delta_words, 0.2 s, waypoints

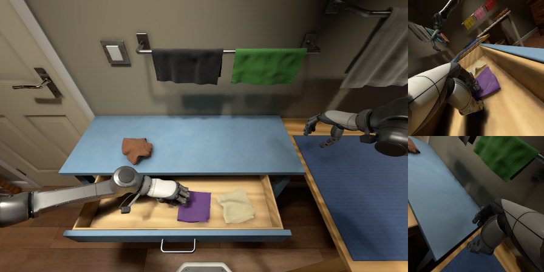R 404 460 417, -5 99 10, -47 -11 88, 47, tips 13 19 134, 25 82 136, 7 83 135, -11 83 131. L -99 677 266, 33 94 0, -94 33 0, 25, tips 15 -30 134, 25 -71 136, 6 -72 135, -11 -72 132. Base. Head 0 47. Camera 1412, 0 73 68, 100 0 0

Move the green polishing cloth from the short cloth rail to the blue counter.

R right 0 close 1t500500500i500500500m500500500r500500500 L left 4 up 1 away 1 tipleft 1 open 6t499504500i500496500m500496500r500495500 B500500500 E499500
